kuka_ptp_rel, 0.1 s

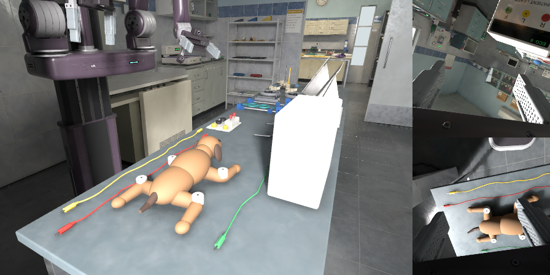R joints -5 0 7 123 -6 53 2, 333 -182 1255, -4 -9 -99, -14 99 -8, 94. L joints 18 4 44 131 -46 -72 15, 435 151 1215, 85 -44 -30, 39 89 -22, 94. Torso joints 890. Base. Camera 1008 -562 1257, -58 73 -36, 78 62 0

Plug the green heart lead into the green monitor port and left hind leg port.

R: PTP_REL {A1 0.28, A2 1.57, A3 0.28, A4 -1.10, A5 -1.55, A6 -0.06, A7 -1.19}
L: PTP_REL {A1 -2.73, A2 1.47, A3 -0.06, A4 -1.57, A5 4.71, A6 -0.55, A7 3.26}
